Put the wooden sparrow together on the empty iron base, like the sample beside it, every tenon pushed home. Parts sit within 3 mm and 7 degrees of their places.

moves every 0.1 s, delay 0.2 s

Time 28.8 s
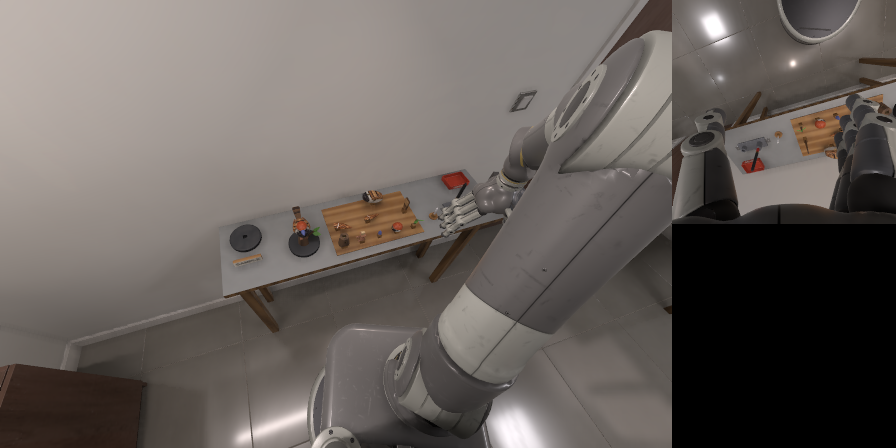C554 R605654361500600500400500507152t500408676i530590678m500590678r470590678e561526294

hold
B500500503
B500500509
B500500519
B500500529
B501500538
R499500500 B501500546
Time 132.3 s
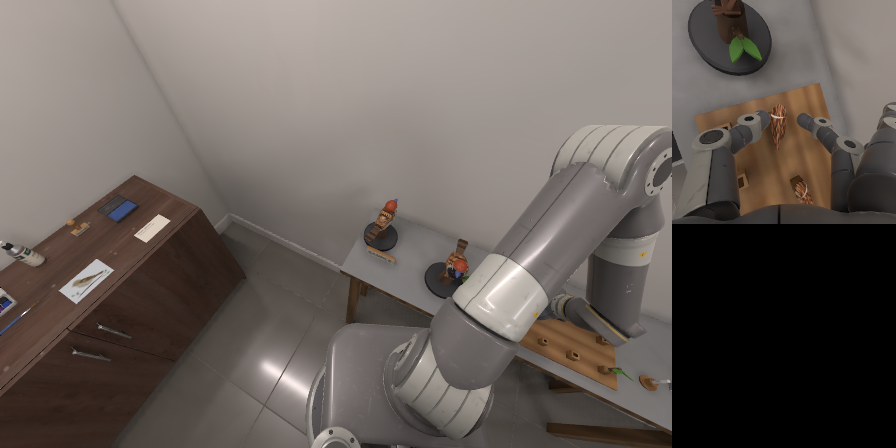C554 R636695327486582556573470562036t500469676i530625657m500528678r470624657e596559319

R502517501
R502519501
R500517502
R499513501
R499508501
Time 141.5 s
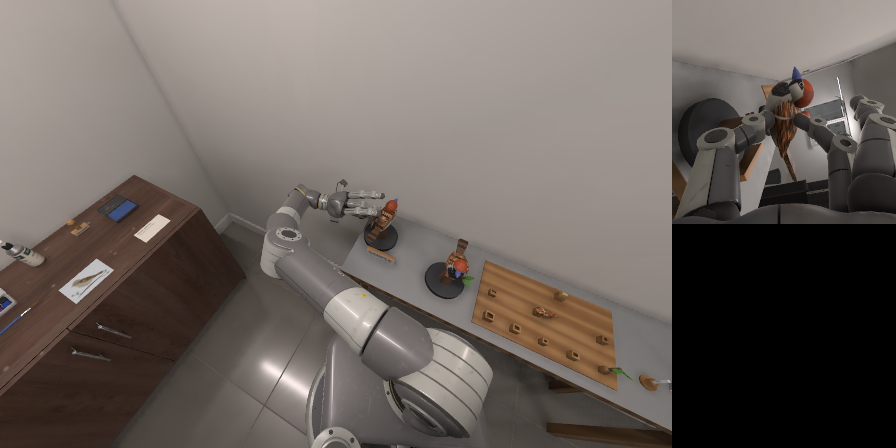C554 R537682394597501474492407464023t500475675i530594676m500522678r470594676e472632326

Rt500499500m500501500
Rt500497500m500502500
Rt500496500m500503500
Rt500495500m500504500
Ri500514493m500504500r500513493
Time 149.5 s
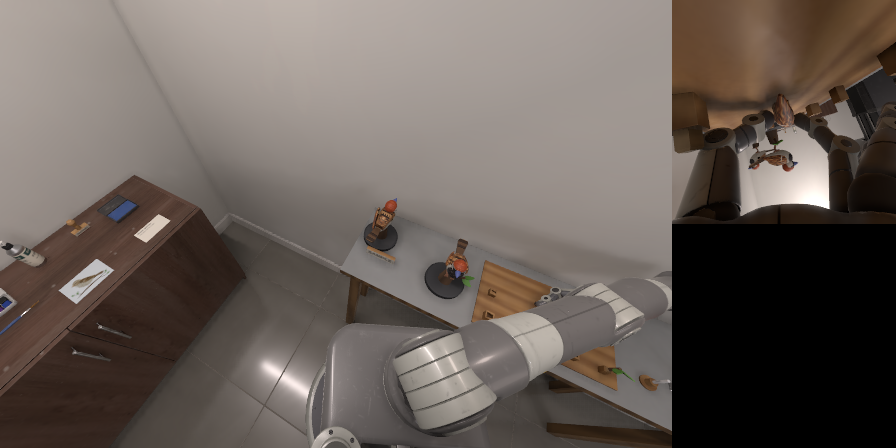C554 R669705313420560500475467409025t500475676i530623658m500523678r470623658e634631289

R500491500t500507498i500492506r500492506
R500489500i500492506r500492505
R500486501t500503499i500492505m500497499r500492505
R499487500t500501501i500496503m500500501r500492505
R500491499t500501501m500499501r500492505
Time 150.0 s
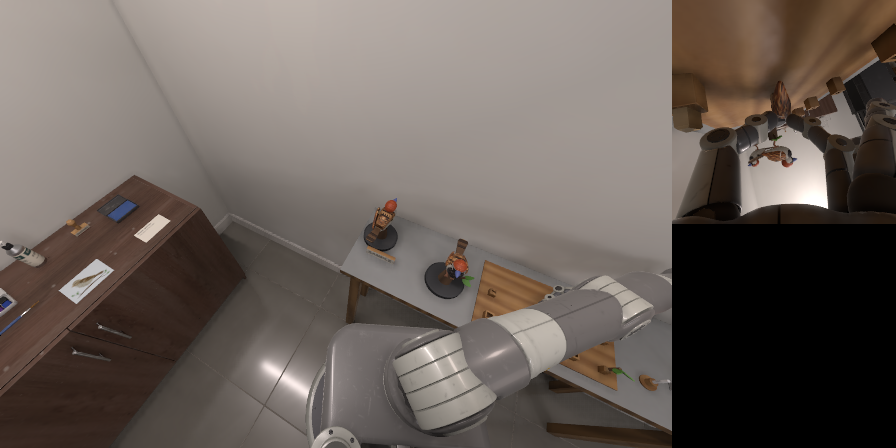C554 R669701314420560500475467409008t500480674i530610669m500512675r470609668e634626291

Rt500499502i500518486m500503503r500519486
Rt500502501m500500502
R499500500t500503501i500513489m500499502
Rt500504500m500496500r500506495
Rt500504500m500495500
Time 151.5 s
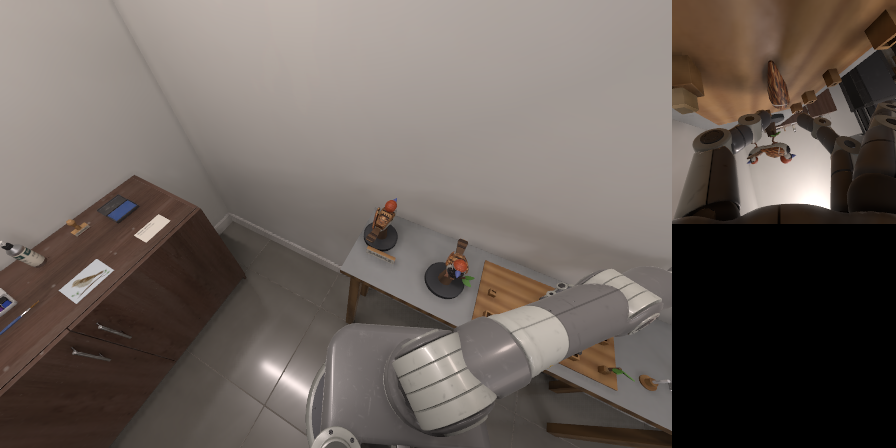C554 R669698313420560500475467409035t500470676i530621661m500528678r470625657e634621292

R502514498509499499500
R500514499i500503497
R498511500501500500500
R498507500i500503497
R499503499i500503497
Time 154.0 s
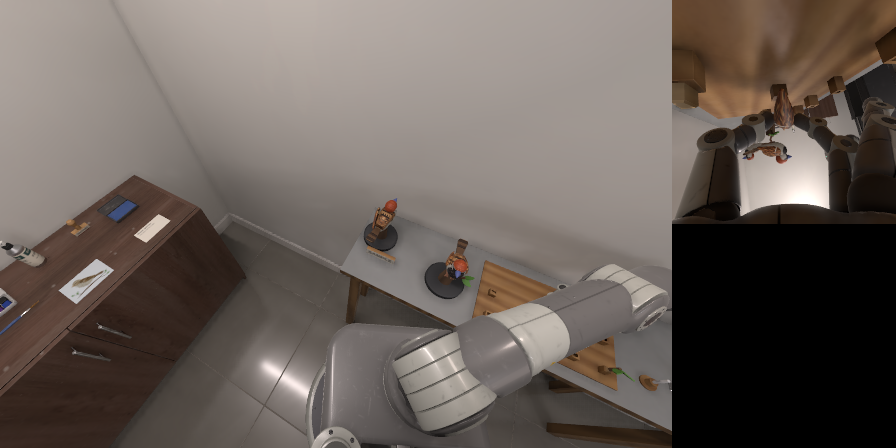C554 R669698313421561506476478405024t500475675i530608670m500522677r470600674e634618293

hold
R498498500
R496494501500501501500i500498501
R491489502499502503500
R481483505498504507500
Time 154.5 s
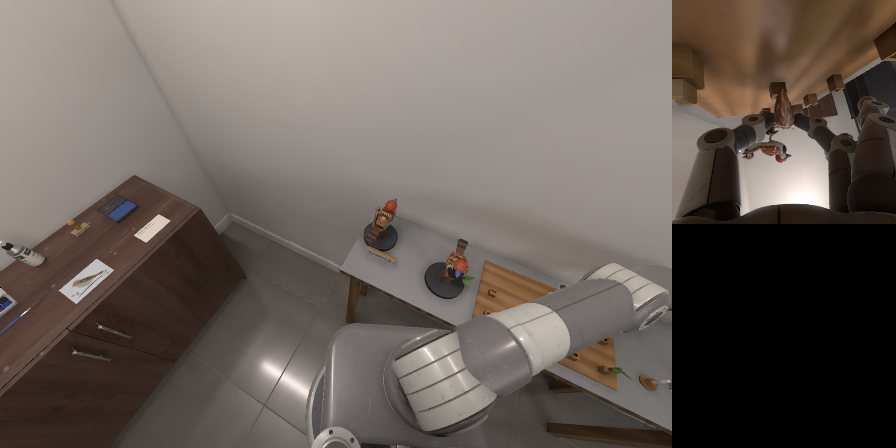C554 R668698313421560506476478406024t500475675i530603673m500522677r470595676e634617293

R470478508497507510500i500498501
R460474511496509513500
R454470513496510516500
R451468513496510517500
R450468513495510517500i500498501
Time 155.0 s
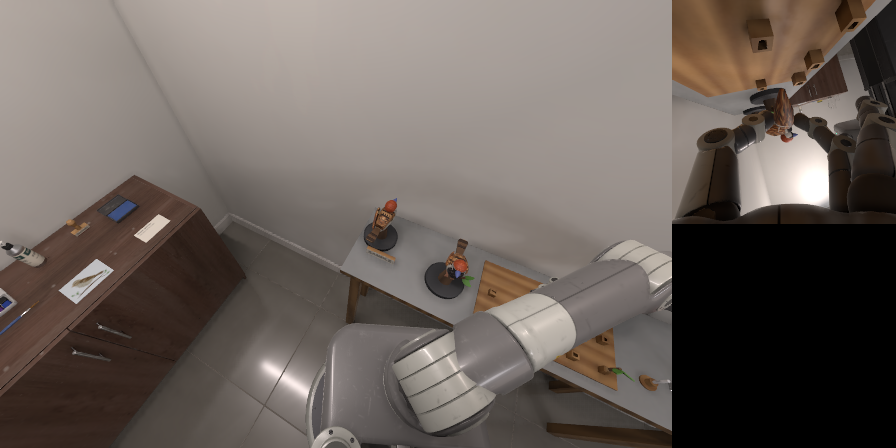C554 R653686317413547514469468410024t500475675i530601674m500522677r470595676e631603297

R450469514495510517500
R450469515496510517500
R450470514496510517500
R450470514495510517500
R450471515495509518500
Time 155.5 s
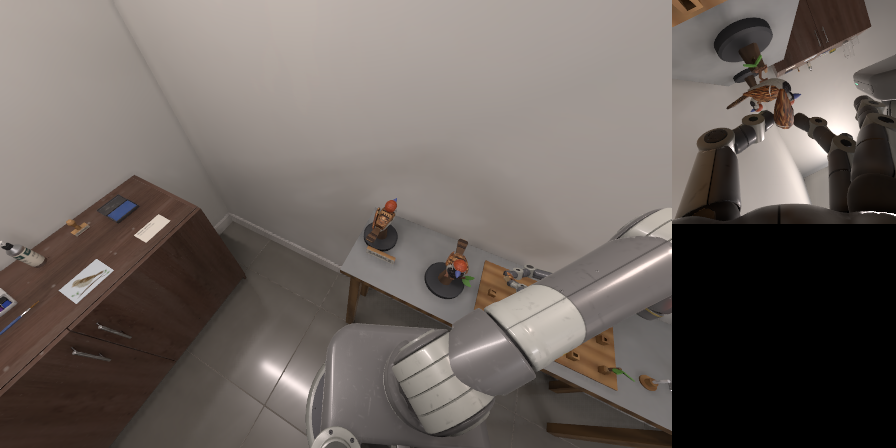C554 R626669325407521530464451421024t500475675i530599675m500522677r470595676e625582299

R451472515495509518500
R451473515495509518500
R451474515494509518500e488481501
R451476516493509518500
R451479517493509518500
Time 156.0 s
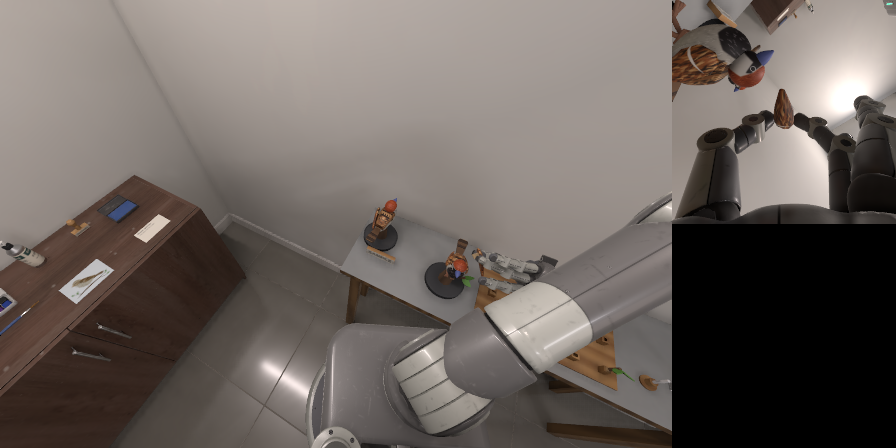C554 R598653334411495546470432433024t500475675i530599675m500522677r470595676e619568297

R451482517492509519500
R452485517491508519500
R453489519490508520500
R454495521489509520500
R457504524489510519500e502520519
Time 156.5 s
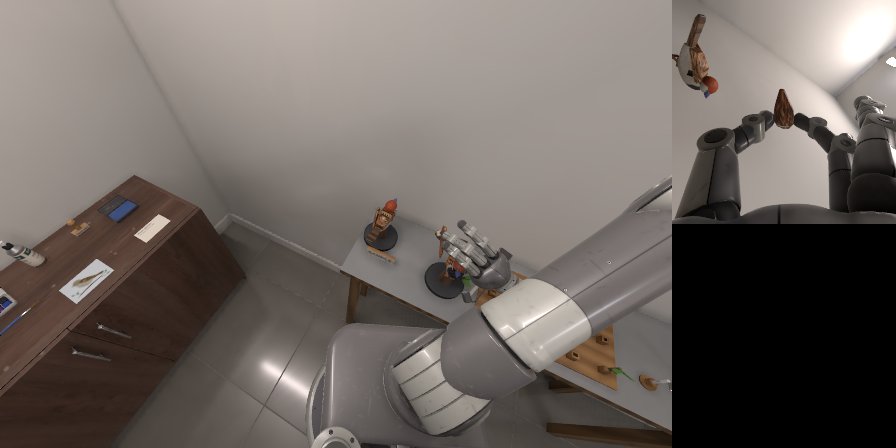C554 R575643343424476561484416447024t500475675i530599675m500522677r470595676e613561299

R463515527490511517500e506532525
R473528531491513512500
R483538532491516506500
R494544532491518499500
R502547531491518493500
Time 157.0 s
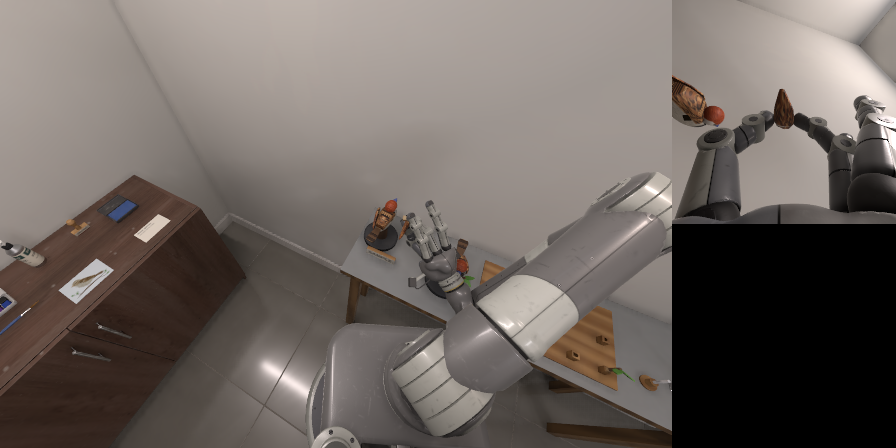C554 R553649359450468581505406466024t500475675i530599675m500522677r470595676e616574309

R507546528490517489500
R508542524490516487500e492518518
R507534519491513488500
R504525515493509491500
R498516511496505495500
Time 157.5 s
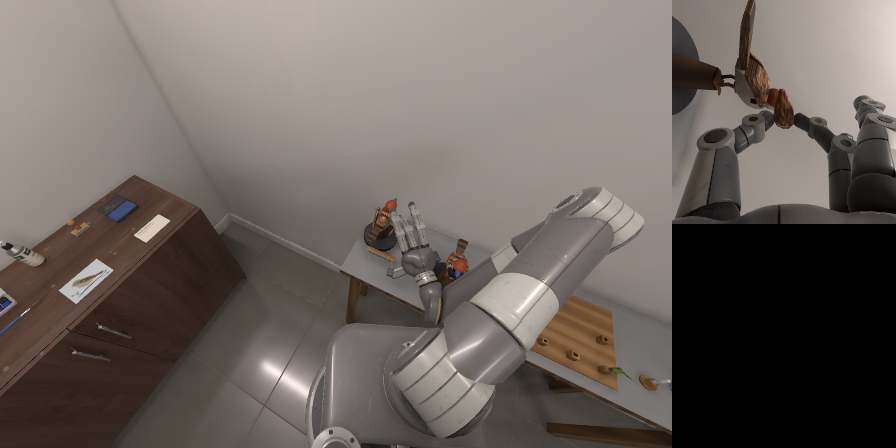C554 R556673375475488596482403483024t500475675i530599675m500522677r470595676e616593319

R494509507
R496504504
R499501501
hold
hold
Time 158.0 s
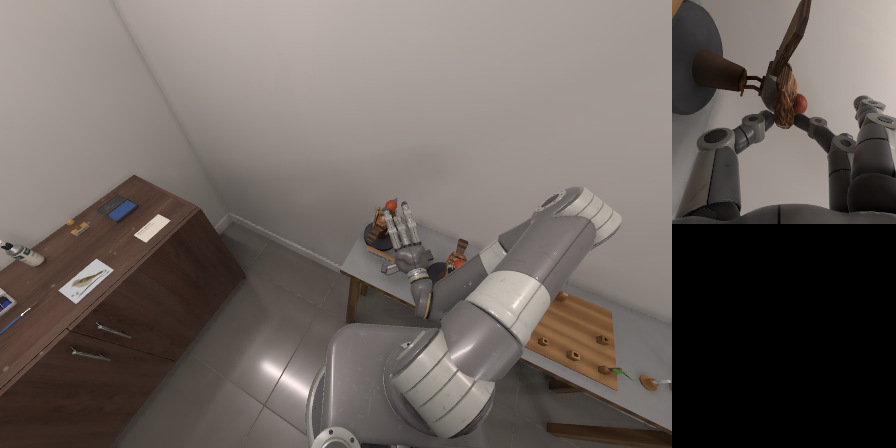C554 R555680379480494598475404489024t500475675i530599675m500522677r470595676e614597324

R500501501500498499500
R501502501500497499500
R500502502
R497502502
R496502503
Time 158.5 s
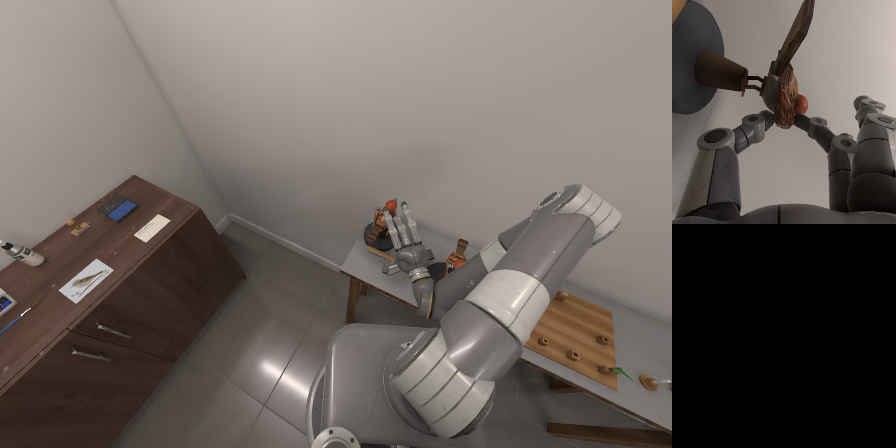C554 R555680379477494597474404488024t500475675i530599675m500522677r470595676e613596324

R496502503
R497502502499501500500
R497501501499503499500
R496501501499504498500
R496501501498504498500
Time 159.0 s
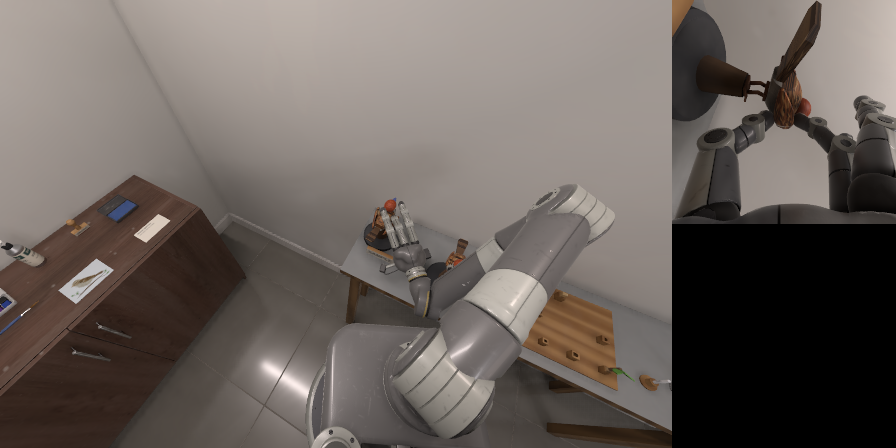C554 R553681381479495598474404489024t500475675i530599675m500522677r470595676e612597326

hold
R499500500
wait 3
Rt500507498m500491497
Rt500502499m500497499
Rt500499500m500501500
Rt500497500m500502500
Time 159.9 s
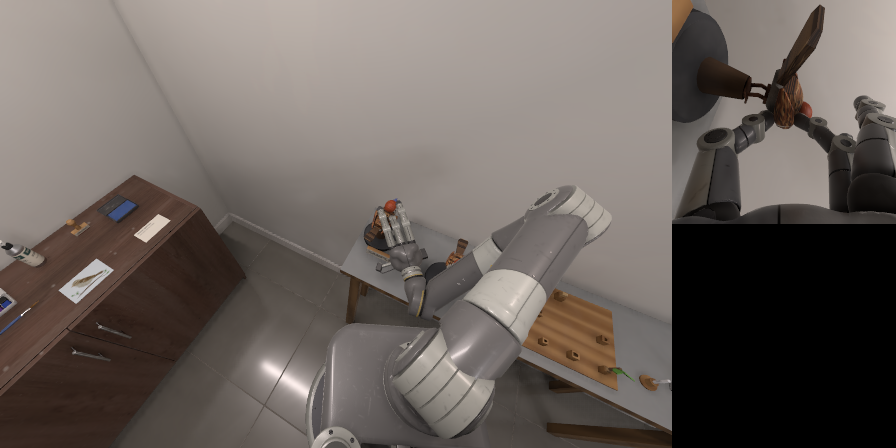C554 R552682381483497598471404492024t500475675i530599675m500522678r470595676e612599326

Rt500496500m500503500
Rt500496500m500504500
Rm500503500
Ri500507496m500502500r500509496
R500500498t500499500i500515491m500502500r500517491
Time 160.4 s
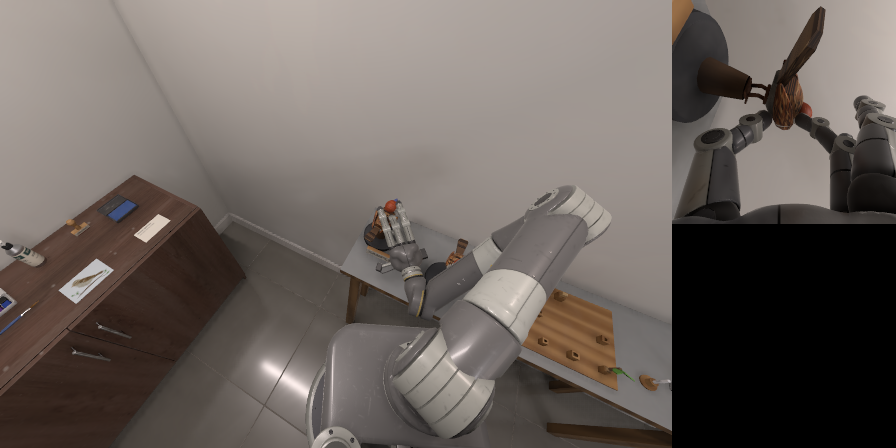C554 R552682381483497598471405492032t500471675i530599675m500526678r470595676e612599326

R502500490t500499500i500516490r500517490
R503500482t500495500i500513490m500505500r500516489
R502499478501499500500t500486500i500510492m500513500r500514489
R499497477502496498500t500479500i500509492m500521500r500511492
R492493479504489495500t500475500m500525500e492489507
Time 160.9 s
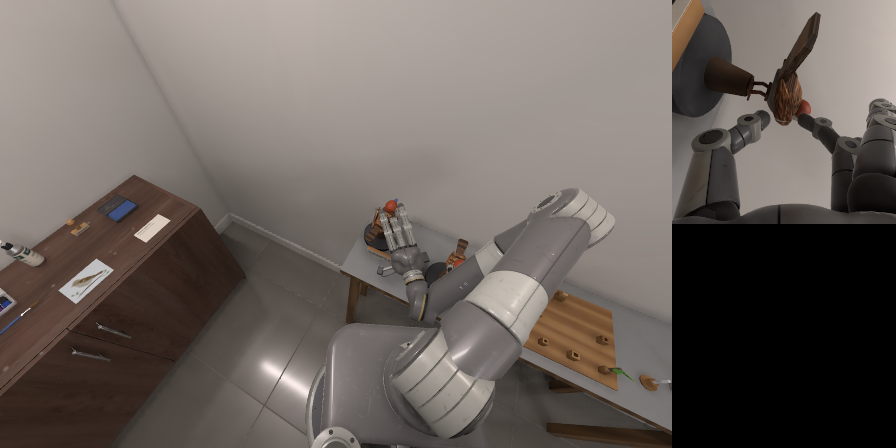C554 R553682378483497598471405492037t500469676i530614666m500529678r470611667e614600324

R484488482505482493500t500481500r500503498
R478485485504477489500
R476483486502475484500i500501499
R476481488501476480500
R478482492500477478500
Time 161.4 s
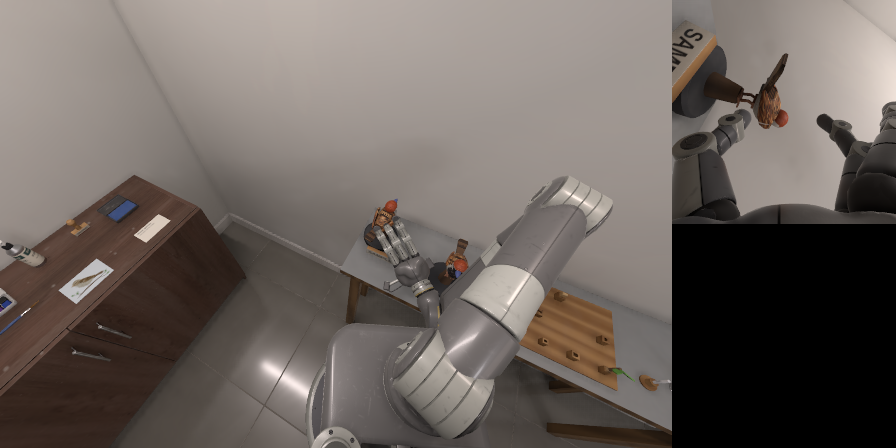C554 R548678367463494593466408481091t500443676i530624657m500557678r470625657e607591329

R482484496501478476500r500501499
R487485500502478476500
R491487505504477476500e433453492
R493488508505477475500e437460487
R495490511507478475500e444466484
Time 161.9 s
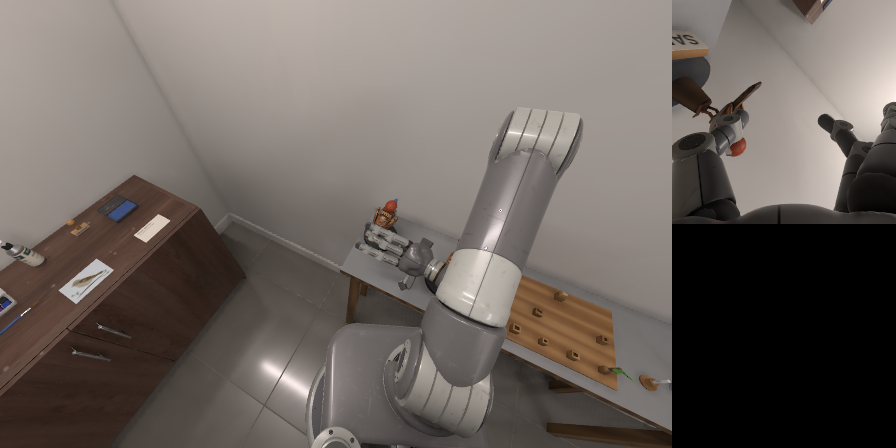C554 R536669361427518566444429457095t500440676i530624657m500558678r470624658e574560334

R498491513508478475500
R500492515508477475500
R501493516508477475500
R502494517509477475500
R503495518510476476500
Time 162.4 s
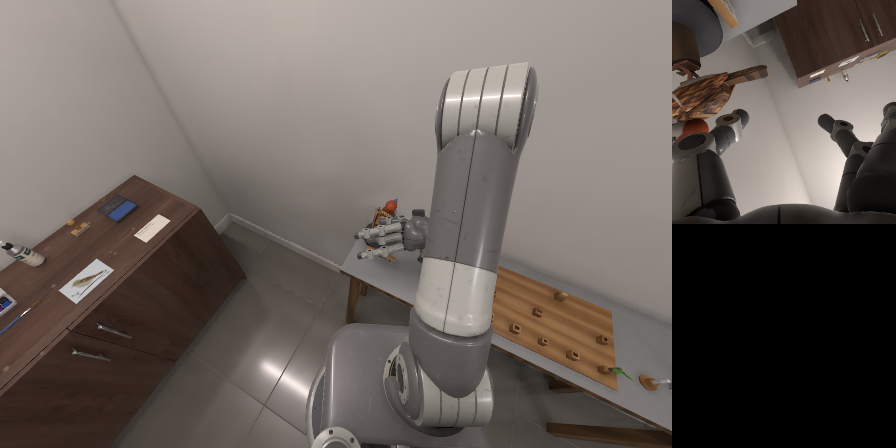C554 R534664366420548537444465425095t500440676i530624657m500558678r470623658e546543326

R504496519509475476500
R504496519509475476500e467497490
R504497519509474477500e467500492
R504498518509473477500e469502493
R505499518508473477500e469504494
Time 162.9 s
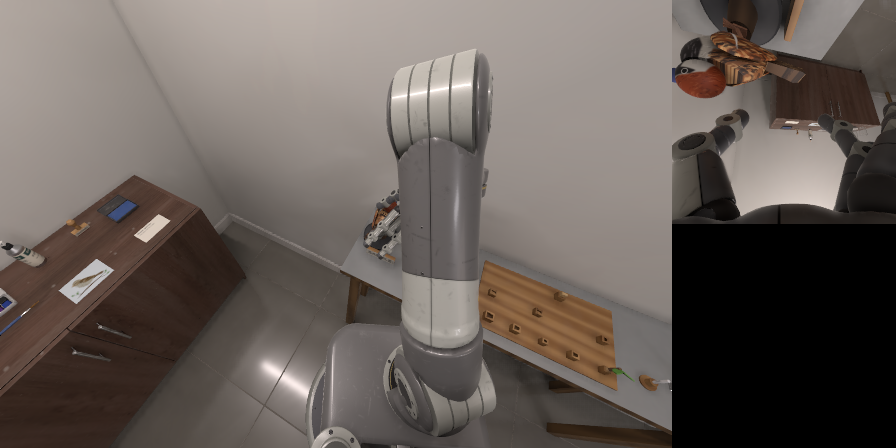C554 R536663375437576514477499403096t500440676i530624657m500558678r470623658e528539319

R506499518507472478500e469507495
R506501517507471478500
R506502516506470478500
R506503514504469479500
R506504513503470481500
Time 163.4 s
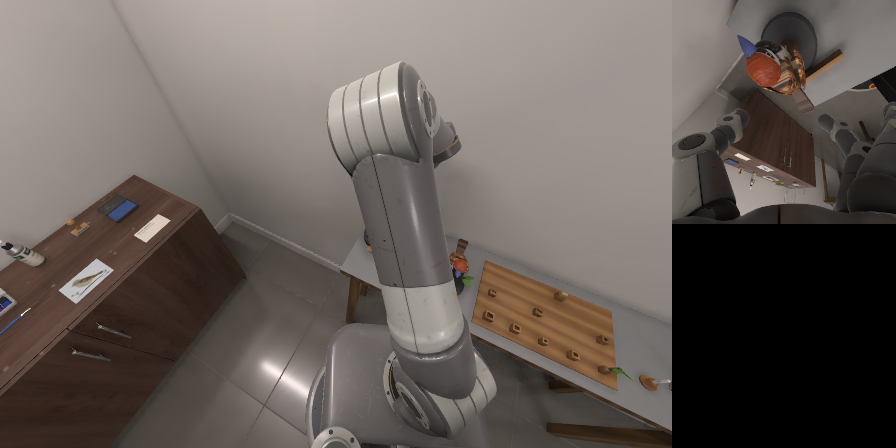C554 R541663383469595501533512406096t500440676i530624657m500558678r470623658e513542317

R506505510502475485500
R505506507501481488500
R503509504500489493500
R501511501500495497500
R500508501
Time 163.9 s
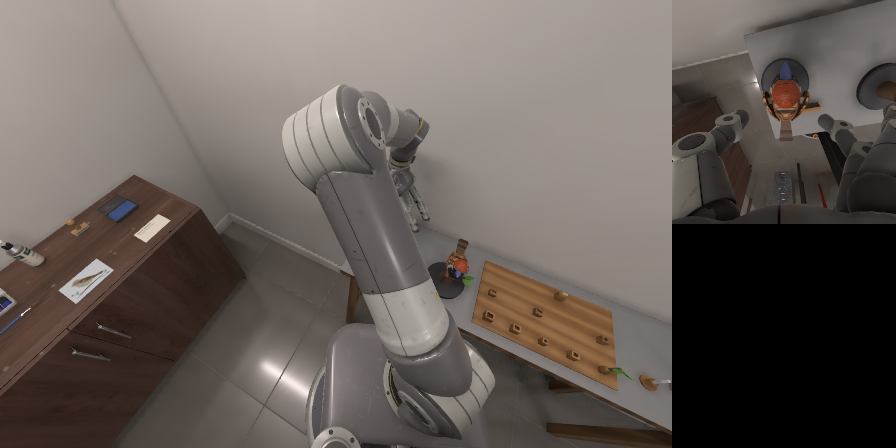C554 R545665389500600498575499434096t500440676i530624657m500558678r470623658e501548316

hold
hold
R500500499
R500505498
R500510497
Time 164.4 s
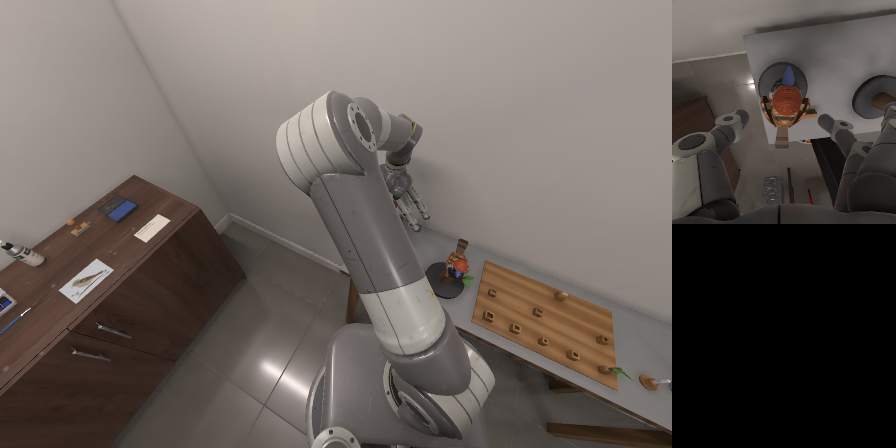C554 R545668390503600498578497438096t500440676i530624657m500558678r470623658e499550318

R500515498
R501516499
R501515500
R500512499t500504500m500496500
R500509500t500505500m500495500
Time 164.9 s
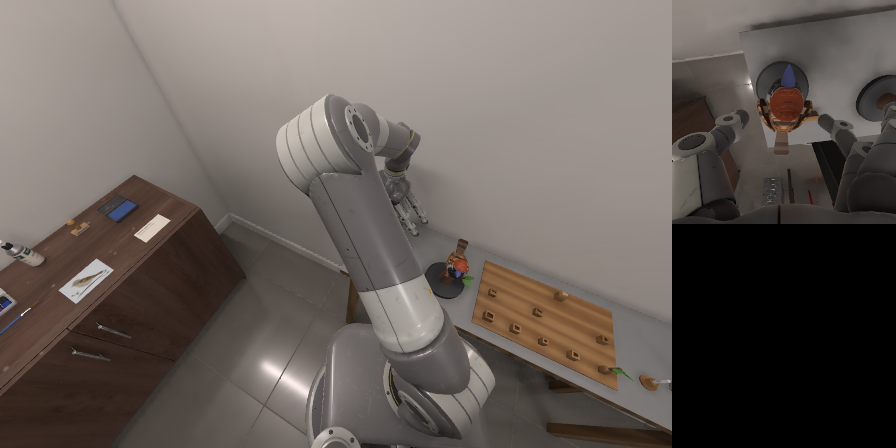C554 R545673389503600498578497438096t500440676i530624657m500558678r470623658e499552320

R500506500m500495500
R500503500m500495500
Rt500502500m500495500
R500500500t500504500m500495500
R501501500t500505500m500495500
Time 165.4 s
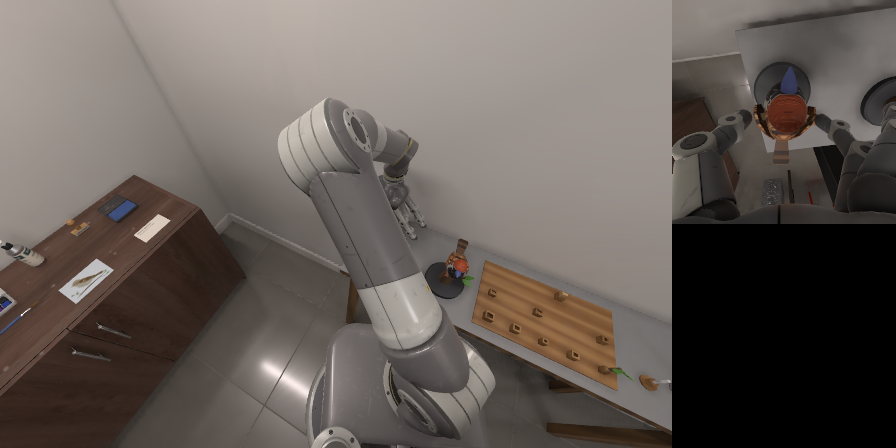C554 R545679389503600498578497438086t500444676i530624657m500553678r470623658e498554322

R501501501t500505500m500495500
Rt500505500m500495500
Rt500505500m500495500
R501501500t500505500m500495500
Rt500505500m500495500
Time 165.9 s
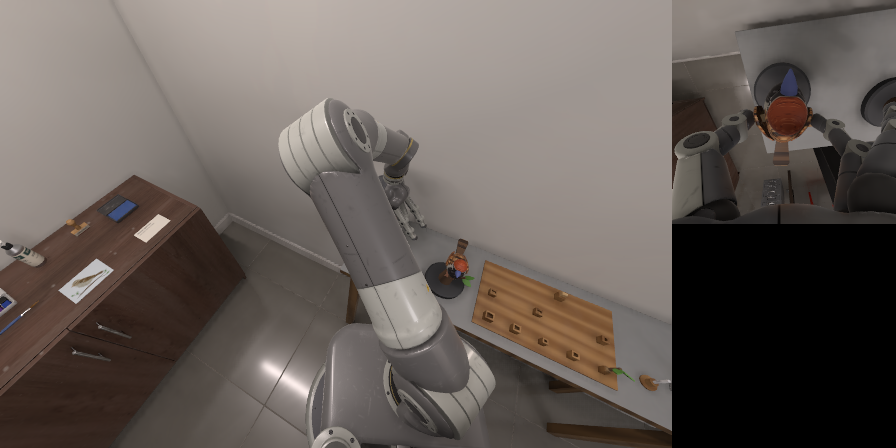C554 R545679389503600498578497438075t500448676i530624657m500546678r470623658e499554322

Rt500505500m500495500
Rt500505500m500495500
R500500500t500501500m500499500
Rt500502499i500499501m500495499r500501499
Rt500505499i500496504m500490498r500498502
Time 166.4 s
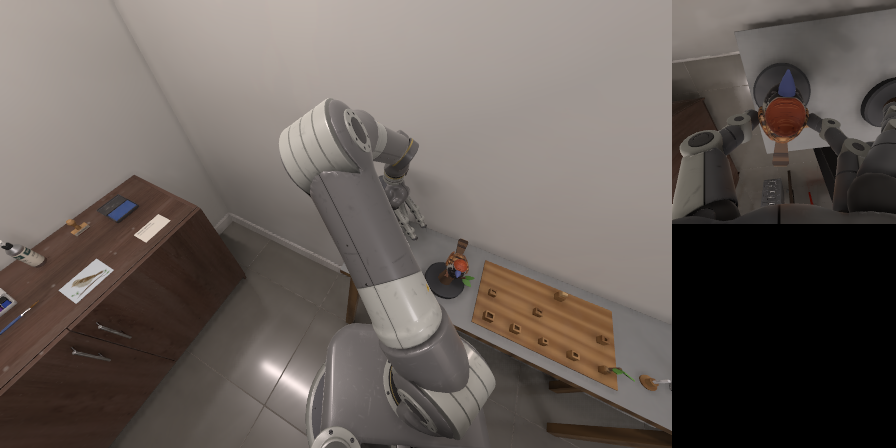C554 R546679389503600498578497438062t500455676i530624657m500541678r470623658e499554322

Rt500508499i500493506m500487498r500493506
Ri500492506m500488498r500491508
Rt500509499i500492506m500488498r500490507
Ri500492506r500493505
Ri500492505r500492505
Ri500492505r500492505
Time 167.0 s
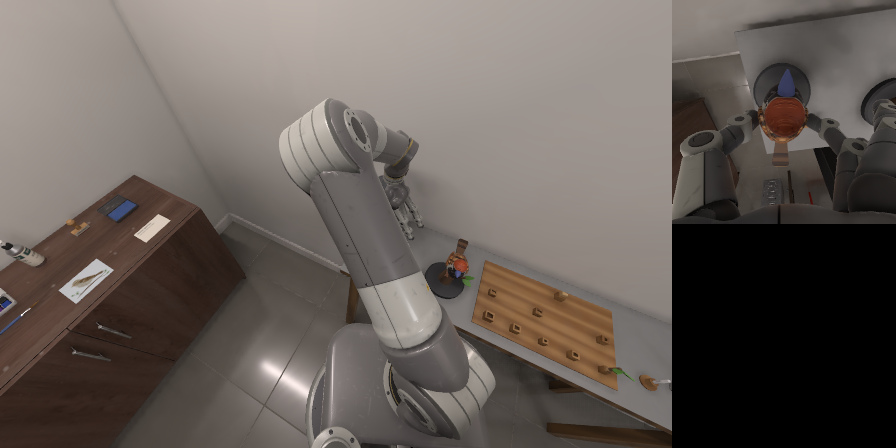C554 R546679389503600498578497438060t500456676i530615665m500539678r470612667e499554322

Ri500492505r500493504
Ri500492505r500494503
Ri500492504r500495502
Ri500492504r500495502
Ri500494503r500495502
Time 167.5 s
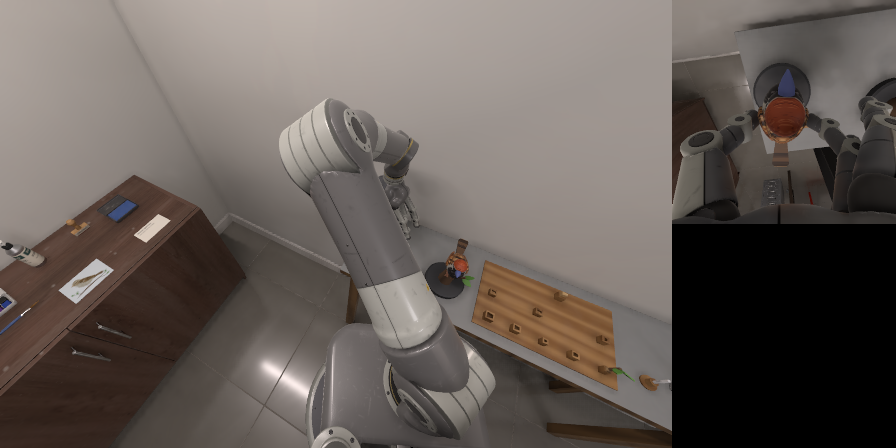C554 R546679389503600498578497438060t500456676i530602673m500539678r470602673e499554322

Ri500496502r500496502
hold
Rr500498501
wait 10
Rt500507499m500490498
Rt500502500m500496500
Rt500499500m500501500
Rt500498500m500502500
Rt500497500m500503500
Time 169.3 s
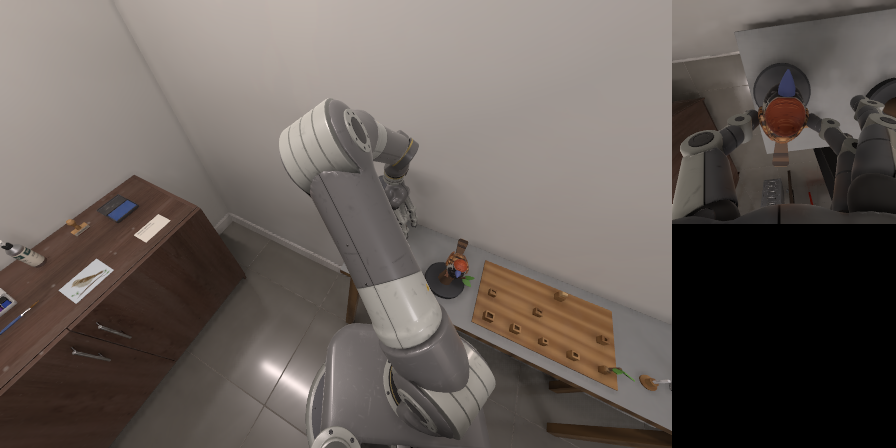C554 R546679389503600498578497438061t500455676i530595676m500540678r470595676e499554322

Rt500496500m500503500
Rt500494500i500513493m500507500r500514493
Rt500496500i500517491r500520489
Ri500517490m500504500r500519489
Ri500515489r500514490
R500499500i500513490r500510492
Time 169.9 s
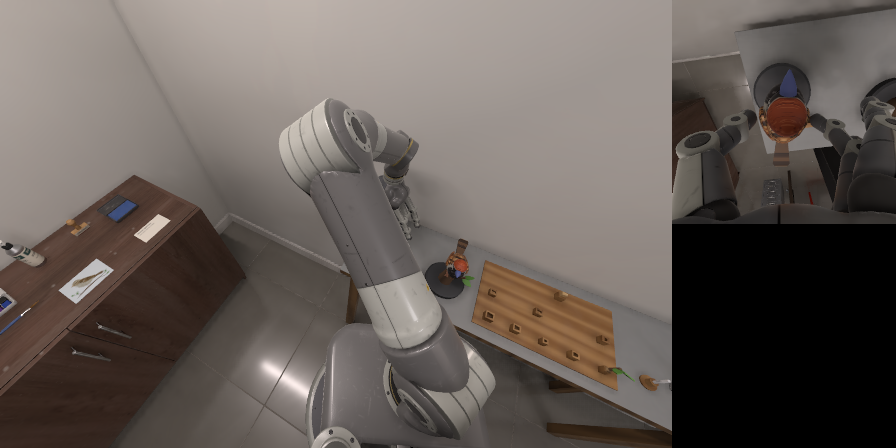C554 R546679389503600498578497438074t500450676i530608669m500548678r470610668e499554322

R500492500r500505496
R500484500t500503500i500506495m500497500r500506494
R500477499t500512500m500488500
R501474497499498501500t500512500m500488500r500503497e502489490
R509475487496496503500t500512500m500488500
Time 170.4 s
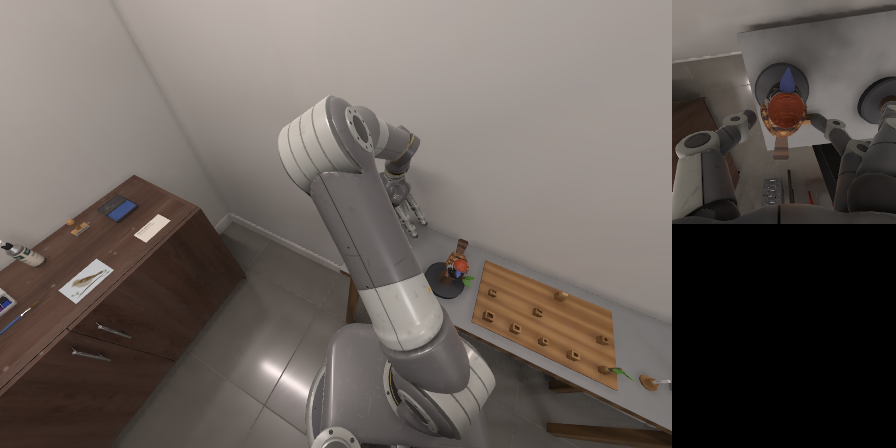C554 R546675389503600498578497438072t500451676i530624658m500547678r470622659e499553321

R520478477493495506500t500512500m500488500
R533483469492497507500t500512500m500489500
R543487465492499505500t500503500i500498502m500495499r500499501
R548491464492501504500t500502500i500500501m500497500r500500501
R549494465493502504500t500502499m500497499
